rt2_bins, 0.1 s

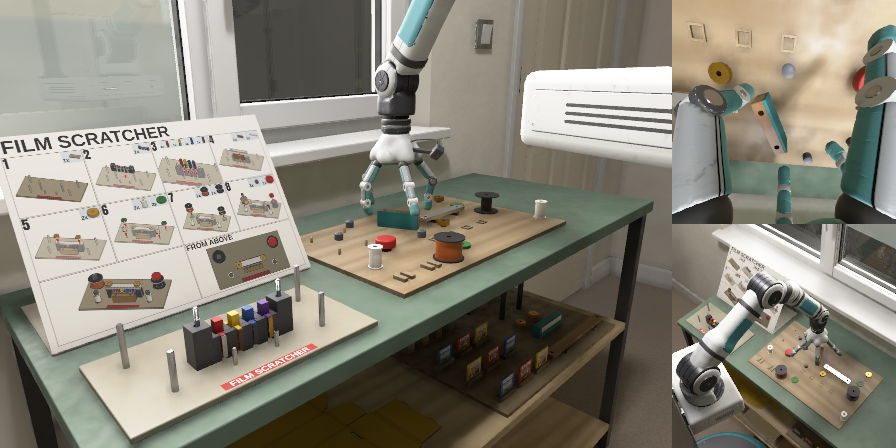R 621 111 827, 0 0 -100, 49 87 0, 116, tips 0 -66 147, 113 -36 129, 39 53 147, -39 53 147, -108 -35 133. Base. Camera -280 626 1103, 88 -37 -29, -39 -92 -2

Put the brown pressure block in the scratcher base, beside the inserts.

0 128 128 126 128 128 128 82 128 131 128 128 128 128 126 126 128 130 126 128 128 128 128 128 128 128
